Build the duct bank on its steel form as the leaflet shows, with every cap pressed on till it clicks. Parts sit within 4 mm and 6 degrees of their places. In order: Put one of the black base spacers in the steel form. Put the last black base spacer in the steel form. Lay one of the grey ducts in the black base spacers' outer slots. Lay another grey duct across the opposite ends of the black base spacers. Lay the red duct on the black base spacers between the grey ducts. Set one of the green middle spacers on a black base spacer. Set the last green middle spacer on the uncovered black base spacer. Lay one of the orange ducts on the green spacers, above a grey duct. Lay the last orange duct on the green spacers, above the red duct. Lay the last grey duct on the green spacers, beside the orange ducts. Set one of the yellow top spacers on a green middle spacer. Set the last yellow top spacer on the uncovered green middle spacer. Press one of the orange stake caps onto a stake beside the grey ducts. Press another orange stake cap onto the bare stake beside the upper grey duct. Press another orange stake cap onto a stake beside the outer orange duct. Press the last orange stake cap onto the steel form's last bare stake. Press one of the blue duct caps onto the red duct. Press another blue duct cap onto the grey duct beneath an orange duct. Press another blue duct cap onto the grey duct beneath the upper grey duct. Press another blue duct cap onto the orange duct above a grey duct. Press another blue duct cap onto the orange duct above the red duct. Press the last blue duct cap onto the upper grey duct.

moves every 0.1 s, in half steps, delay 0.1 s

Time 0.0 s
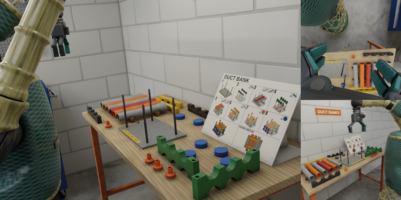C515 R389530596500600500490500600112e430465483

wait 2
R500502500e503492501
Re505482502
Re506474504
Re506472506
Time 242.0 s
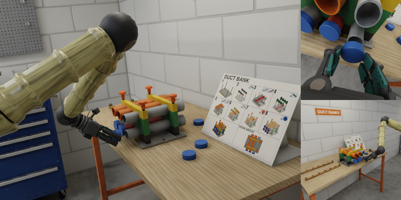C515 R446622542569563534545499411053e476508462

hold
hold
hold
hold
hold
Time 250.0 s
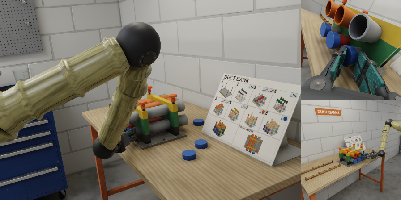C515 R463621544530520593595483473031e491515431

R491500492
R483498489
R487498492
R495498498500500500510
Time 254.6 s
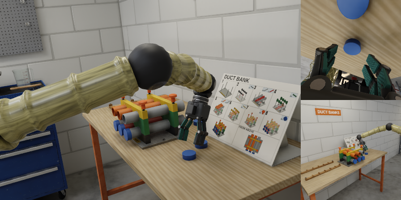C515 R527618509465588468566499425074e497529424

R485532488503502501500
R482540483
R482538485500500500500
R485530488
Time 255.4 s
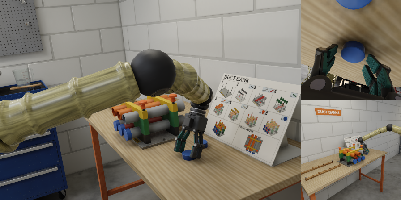C515 R523629505465588469566499424074e498532420

R498498501500500500469
hold
R500500500
hold
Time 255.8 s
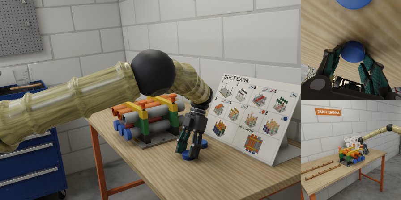C515 R523628505465588469566500424054e498532420

hold
hold
R504484505
R510468511
R513460514
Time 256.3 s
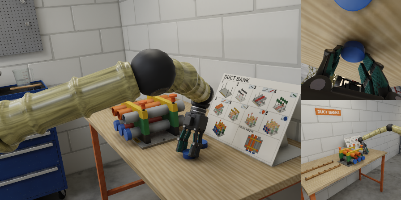C515 R524625506465588469566500425054e498531421

R509460514501500497500
R480460511504502492500
R447458512507502485500
R413452517513504477500
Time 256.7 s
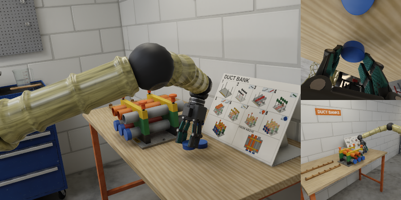C515 R520617509470591472565498424054e497526418

R390446525518504473500
R378450531519504470500e490460451
R374460534518506471500
R373470537518506471500
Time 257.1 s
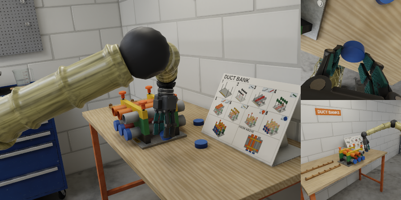C515 R495607515491599485561494421054e494516408

R372476539519506470500
R372482539519506470500
R373488541520506472500e471444550
R373496543520506472500e464444569
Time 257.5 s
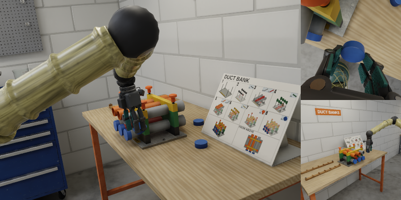C515 R467603524514599500556492417054e488504414

R371500548519504470500e452436595
R371500550519504470500
R374502551520504472500e432442623
R386504556521504474500e434466628
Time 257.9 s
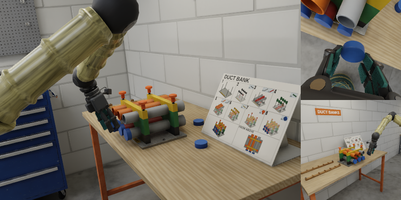C515 R439603534536592513551492414054e475490439

R399504562519504475500e424476631
R414506582519504475500e410478639
R432502605521504474500e402488635
R472502615521504474500
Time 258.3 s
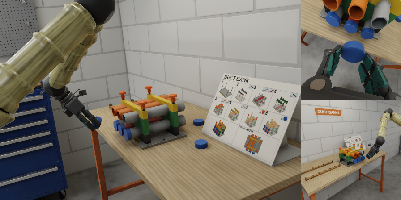C515 R420604552554580524547495412054e456485468

R520502614521502474500
R549498595519502476500
R556498572516502480500
R543496546512500485500
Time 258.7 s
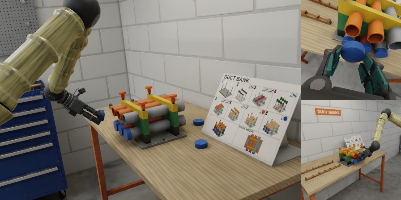C515 R427605573568566533545499410054e446488483

R531496528508500491500
R519498513
R510500503
hold
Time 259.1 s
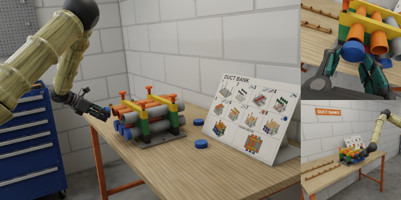C515 R431604577570562535545500411054e446489484

hold
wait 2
R502500499
R504500499
hold
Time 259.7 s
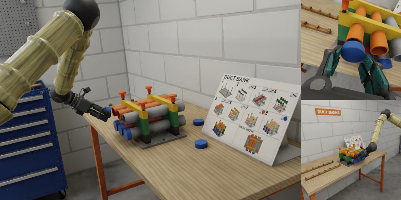C515 R432604577570562535545500411054e446489484

hold
hold
R499500503500502500500
R500500506
R504500507499502498500
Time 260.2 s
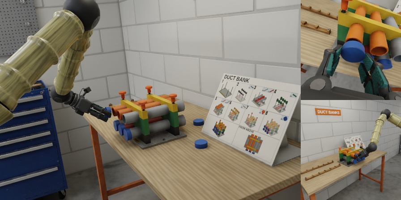C515 R432604577570562534544500410054e446489484

R509500508
R513500506
R515500506
R512498504
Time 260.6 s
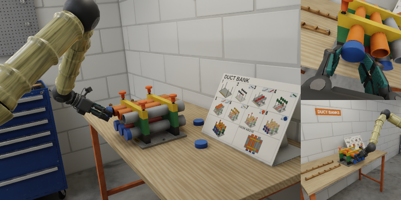C515 R434605579571562534543499410054e446490484

R508500506
hold
R501504502502500499500
R503504501506500492500
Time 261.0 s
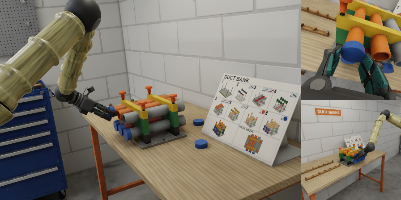C515 R436605580571562534543500410054e447491485

R505506502507500483500
R506506504508500480500
R506506504510500480500
R507506502
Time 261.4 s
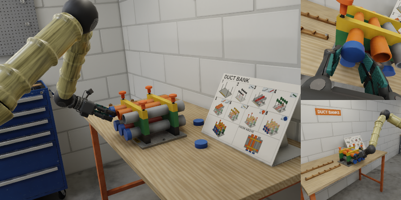C515 R437606580578551537543500410054e442492490

R504506501
R504504501500500500500
hold
hold
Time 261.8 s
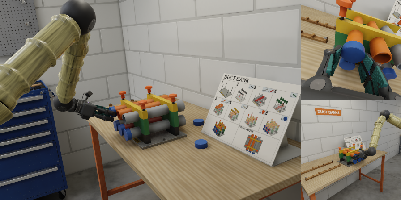C515 R438606580580547538543500410054e441492491

hold
R502500499
R504498499
R507498502
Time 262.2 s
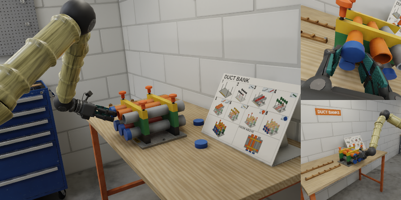C515 R438606580579547538544500410054e441492490

R510498503
R510500505
R510500505500500500510
hold
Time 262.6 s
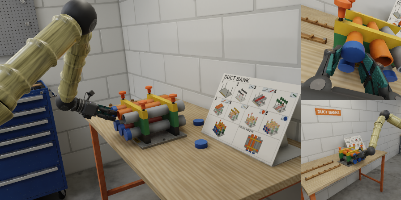C515 R440606581579547538543500410057e442492490

hold
hold
R496500499
R483500493
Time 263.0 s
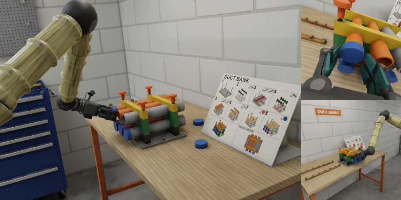C515 R440606581579548538543500410064e442492490

R470500487
R467498484
R474498486495500498500
R484494491484498495500
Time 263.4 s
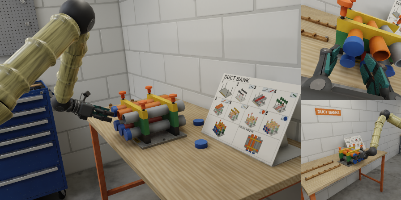C515 R435606579579547538544500410064e441491491

R491488499469494489500
R492480501453490486500
R492476501442486484478
R492474501436486486500
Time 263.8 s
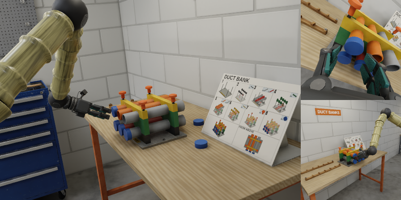C515 R433602578582550528549466420058e432486493

R492476503435486488500
R494474506435484490500
R494476508436484492500
R493478511437484494500
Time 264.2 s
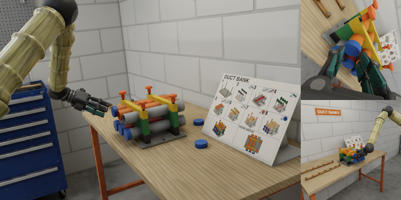C515 R431597579584554512552430452042e425484495

R494482515434482497500
R498486518434482499500
R501488521435482501500
R502490525436482505500
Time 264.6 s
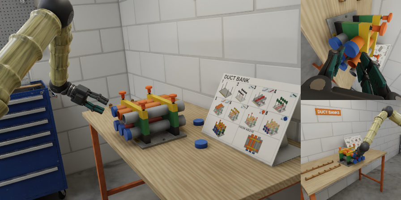C515 R431594583584555496555416498042e421486499

R502494525435482507500
R504498524436482509500
R506500523436482511500
R511502520439482514500
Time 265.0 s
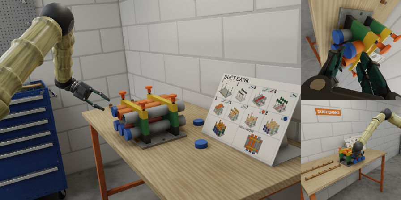C515 R432593588581555480558431544042e419494506

R512504517444482515500
R512506511454486514500
R510506505464490512500
R509504501477494508500
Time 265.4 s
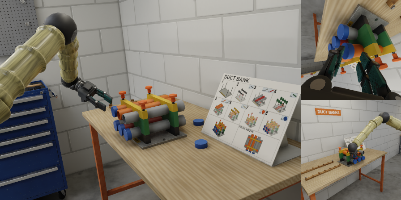C515 R434594591578554468558459571042e419501510

R506502498487496505500
hold
R500500500498498501500
hold
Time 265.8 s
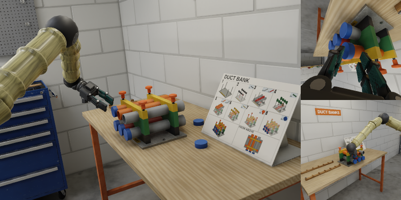C515 R435594591577554467557465574042e420502510

hold
R505506496
R512512492
R516514492499502498500
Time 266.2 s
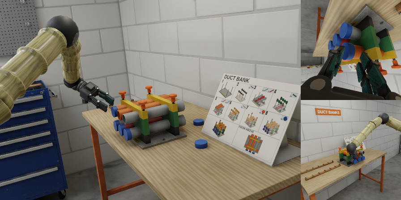C515 R436596590577554467557465575042e421502510

R518512492
R518514492
R519516487500500500497
R516516486
